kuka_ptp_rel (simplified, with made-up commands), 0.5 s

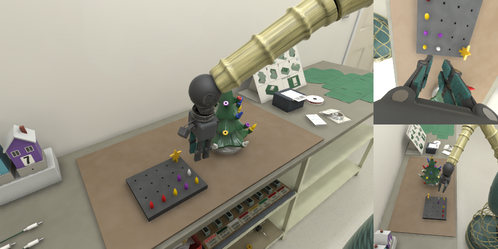R joints 143 9 51 112 -52 -53 -12, 616 99 996, 16 1 -99, 98 -7 16, 25. Torso joints 523. Base. Camera 126 377 1466, 76 -37 -54, -47 -88 -5

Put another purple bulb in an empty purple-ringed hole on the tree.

PTP_REL {A1 -8.16, A2 -6.87, A3 3.92, A4 -11.72, A5 6.68, A6 -7.09, A7 -3.28}
